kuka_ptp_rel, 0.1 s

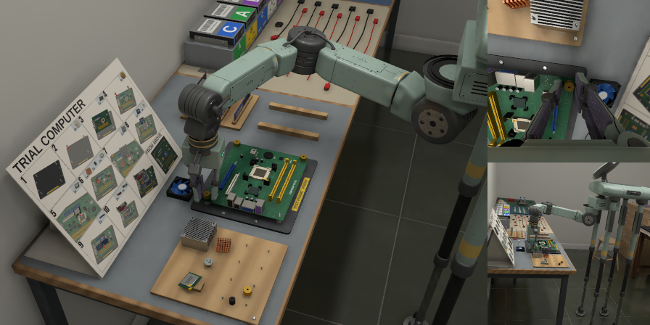R joints 22 95 -84 95 -84 95 -23, 703 237 37, 0 0 -100, 99 12 0, 23. Torso joints 601. Base. Camera 302 1089 936, 26 -71 -65, -94 -33 -1

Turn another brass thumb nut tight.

PTP_REL {A1 0.04, A2 -0.30, A3 0.23, A4 -0.11, A5 -0.22, A6 0.21, A7 -12.84}
